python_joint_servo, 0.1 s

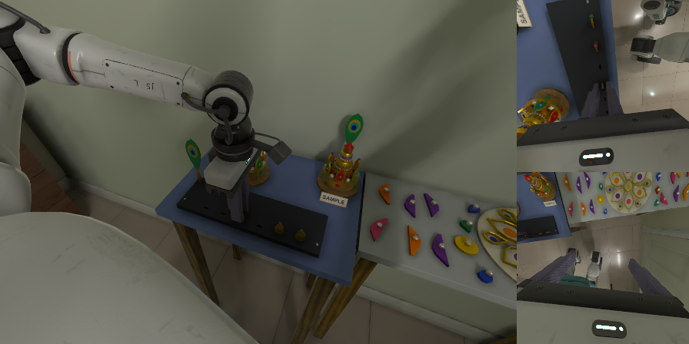R joints 155 25 -126 80 -35 102 -138, 404 -175 362, 0 0 -100, 0 -100 0, 128. L joints 122 65 -126 127 -84 77 164, 356 277 31, 0 0 -100, -96 -28 0, 16. Torso joints 215. Base. Head 38 43. Camera 135 52 437, 58 46 -68, 62 -78 0
right.servo_j([2.712, 0.443, -2.196, 1.404, -0.616, 1.779, -2.413])
right.gripper.move(0.128)
left.servo_j([2.126, 1.127, -2.195, 2.221, -1.458, 1.344, 2.866])
left.gripper.move(0.016)
torso.move(0.215)
base.move(0.000, 0.000, 0.000)
head.move(0.671, 0.746)

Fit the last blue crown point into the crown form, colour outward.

left.gripper.move(0.000)
